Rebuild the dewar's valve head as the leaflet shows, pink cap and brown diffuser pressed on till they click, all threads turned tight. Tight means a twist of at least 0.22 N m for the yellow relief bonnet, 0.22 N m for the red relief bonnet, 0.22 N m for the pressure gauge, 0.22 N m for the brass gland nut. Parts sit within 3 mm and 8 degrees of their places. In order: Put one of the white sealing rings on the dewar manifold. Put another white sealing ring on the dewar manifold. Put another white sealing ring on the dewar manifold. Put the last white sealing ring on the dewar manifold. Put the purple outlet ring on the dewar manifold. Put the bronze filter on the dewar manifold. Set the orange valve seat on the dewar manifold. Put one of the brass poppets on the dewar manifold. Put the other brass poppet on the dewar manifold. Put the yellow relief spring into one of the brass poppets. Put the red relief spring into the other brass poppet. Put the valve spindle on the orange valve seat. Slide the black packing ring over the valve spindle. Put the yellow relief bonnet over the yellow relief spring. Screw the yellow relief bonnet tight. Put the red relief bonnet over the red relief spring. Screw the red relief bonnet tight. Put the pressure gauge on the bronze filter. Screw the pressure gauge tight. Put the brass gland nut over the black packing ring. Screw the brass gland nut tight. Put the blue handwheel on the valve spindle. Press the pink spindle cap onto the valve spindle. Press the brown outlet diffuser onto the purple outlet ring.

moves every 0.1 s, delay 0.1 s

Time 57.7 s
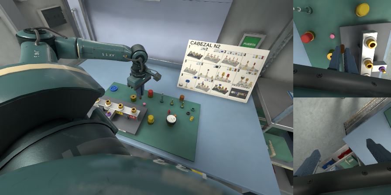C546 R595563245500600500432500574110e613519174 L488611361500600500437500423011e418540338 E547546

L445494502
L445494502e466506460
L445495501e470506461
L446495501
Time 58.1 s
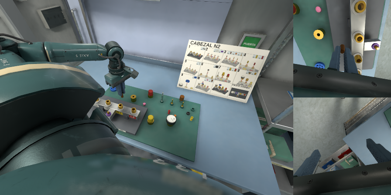C546 R595563245500600500432500574110e613519174 L465608362500600500437500423011e402541323 E547546

L445494501
L449495501
L457497501
L468501501e493504482
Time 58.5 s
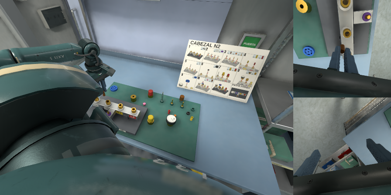C546 R595563245500600500432500574110e613519174 L443606362500600500437500423011e392542308 E547546

L481506501e496503490
L492508500e499501497
L498505500
hold
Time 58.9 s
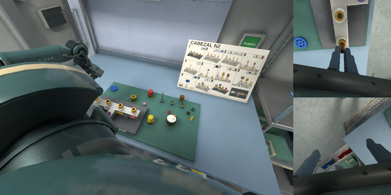C546 R595563245500600500432500574110e613519174 L433608363500600500437500423011e390542302 E547546

hold
L500504500
L500508501
L499511501
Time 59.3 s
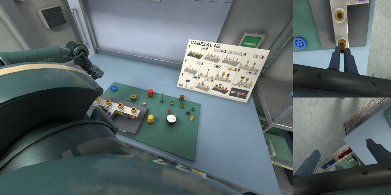C546 R595563245500600500432500574110e613519174 L433609363500600500437500423011e390542303 E547546

L499512500
L500512500
L500512500
L500509500
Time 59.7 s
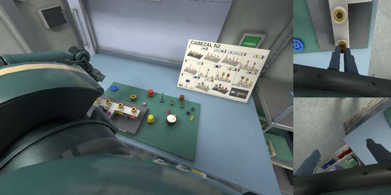C546 R595563245500600500432500574110e613519174 L433614363500600500437500422011e391542304 E547546

L500507500
hold
hold
hold
